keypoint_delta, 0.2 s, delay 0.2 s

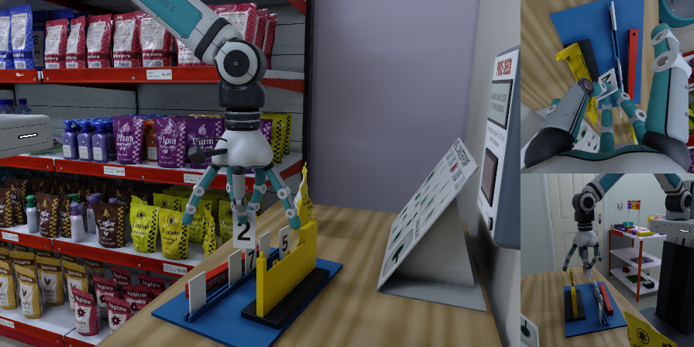R -29 220 662, 0 100 1, 11 -1 99, 2, tips 0 -8 146, 91 -29 145, 6 7 147, -6 7 147, -89 -29 145. Base. Camera 380, 0 22 98, 100 0 0

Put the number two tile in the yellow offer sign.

R528495510494500510515500489t500508495i499501501m493492494r507492494l500500500
